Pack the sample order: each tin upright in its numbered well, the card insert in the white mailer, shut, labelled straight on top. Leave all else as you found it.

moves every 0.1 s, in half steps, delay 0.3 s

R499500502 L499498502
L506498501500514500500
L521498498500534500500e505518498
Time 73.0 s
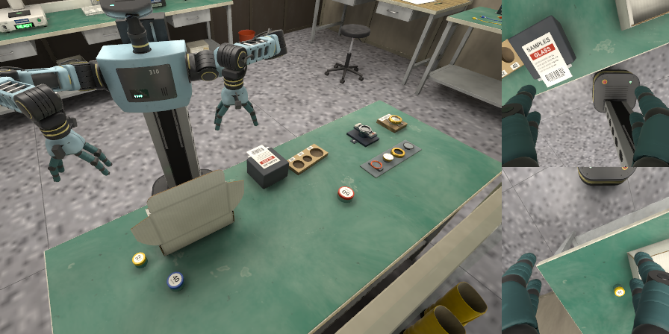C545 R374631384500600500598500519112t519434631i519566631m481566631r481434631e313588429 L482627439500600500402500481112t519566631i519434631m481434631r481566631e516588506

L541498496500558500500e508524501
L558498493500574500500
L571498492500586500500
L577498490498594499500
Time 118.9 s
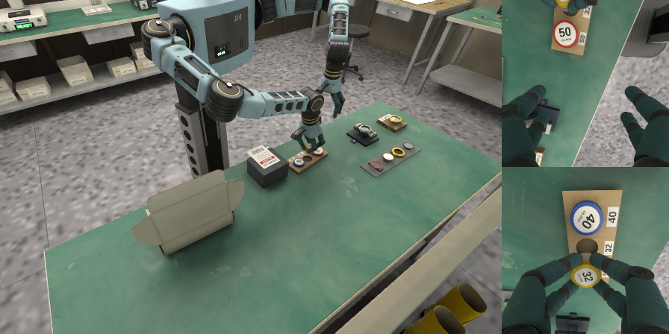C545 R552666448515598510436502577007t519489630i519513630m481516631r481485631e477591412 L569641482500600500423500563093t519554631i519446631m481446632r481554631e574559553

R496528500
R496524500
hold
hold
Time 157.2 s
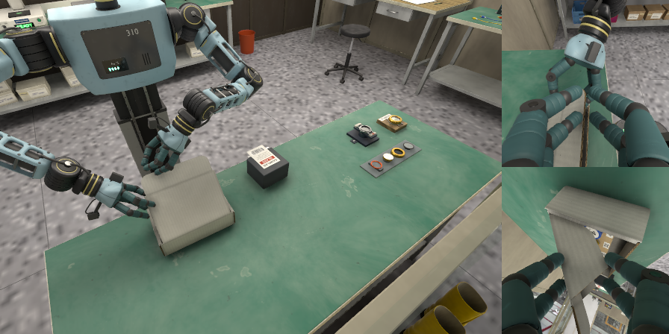C545 R419651368576565504458544579055t519464631i519535631m481535632r481461630e319565373 L425628385436562455446505584005t518510631i519490631m481489632r481512631e491611477

R459484460513506499500r500506502 L488532523482518487500t500497500r500496500
R486482452529512500500 L492522518487514490500r500496501
R514480449544518500500 L497514512492508494500t500497499i500505498m500504499r500497499
R538480449555522500500r500501500e544514480 L499508508495504496500t500496498i500507497m500506498r500497498
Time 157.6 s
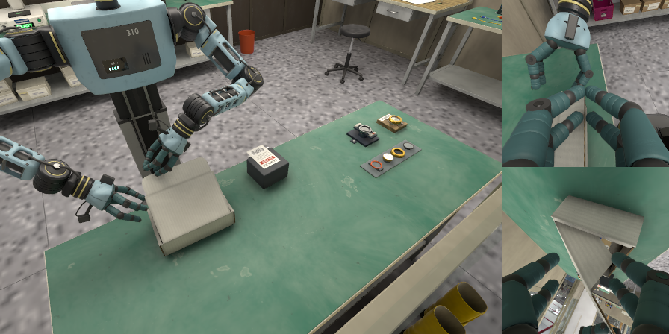C545 R413649363576564505459542581060t519462631i519538631m481538631r481460631e314564376 L422634389436562455454515588000t518506632i519493632m481490631r481508631e492612482

R548484451556524501500e550524481 L499506506496504498500e499502502
R553490460558524502500 L499506506496504498500i500506497
R556498468558524502500 L499506506496504498500
R564510478559522504500 L499506508497504497500
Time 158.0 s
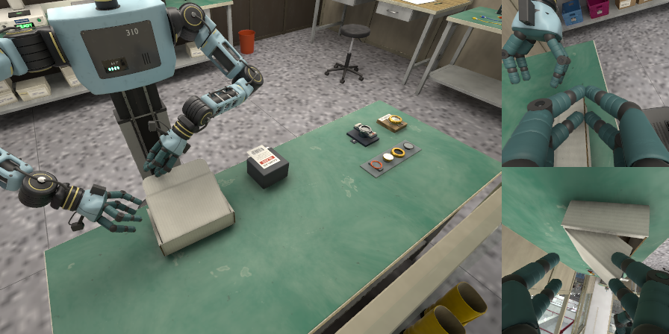C545 R416646355577562514469517593060t519462631i519538631m481538631r481462631e319566374 L422636391436562455458521588000t518506631i519494632m481491631r481507631e492613483

R575522489558522506500 L499506506497504497500
R582534502558520508500 L499506506t500497498
R585540510557520510500 L499504506496502498500i500505497
R582542517555520509500 L499506506496502498500
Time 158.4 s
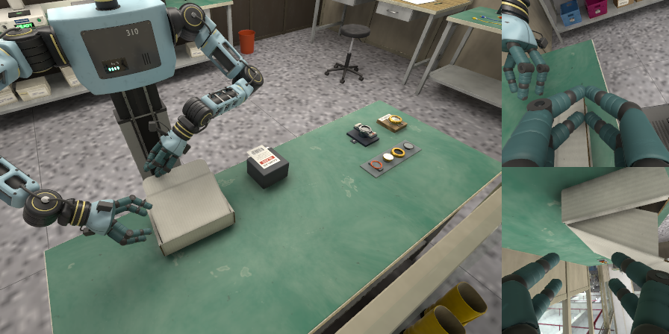C545 R427647350578557525481484597060t519462631i519538631m481538631r481462631e331571371 L421637392436563456461523589000t518506631i519494632m481491631r481506630e492613483

R575540518551518509500 L499504506496502498500
R550528516534514506500 L498504505498502499500t500497499
R526516510 L498502504
Lt500498499
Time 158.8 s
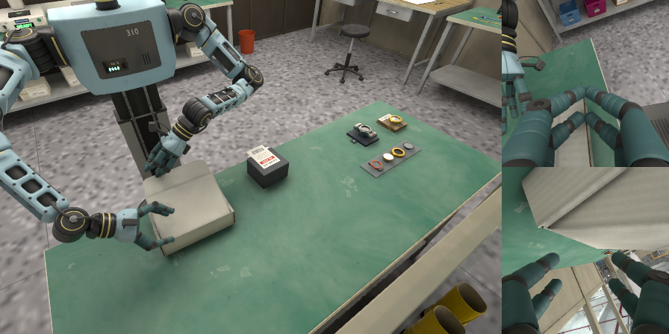C545 R440654352578551535493452588060t519462631i519538631m481538631r481462631e348580371 L421638392436562455462525589000t518506631i519494631m481492630r481507630e492613484

Li500504498
hold
hold
R502502510493496497500 L498502504
